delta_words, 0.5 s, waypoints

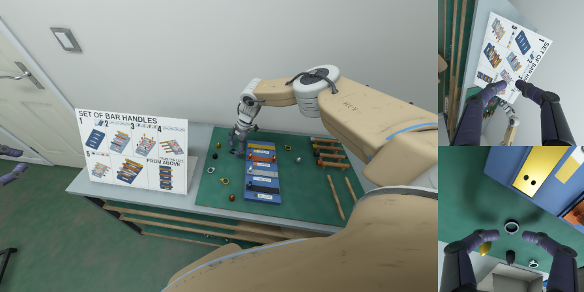R 68 581 484, -21 97 -7, 33 0 -95, 35, tips 0 -26 130, 0 25 131. L -438 281 202, 22 67 71, -34 -64 70, 14, tips 0 16 146, 0 -15 147. Base. Head -26 49. Camera 1411, 0 75 66, 100 0 0

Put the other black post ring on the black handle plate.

R right 2 down 18 cw 1 close 10t500505500i500495500 L right 1 tipaway 0 close 1t500500500i500500500 B500500500
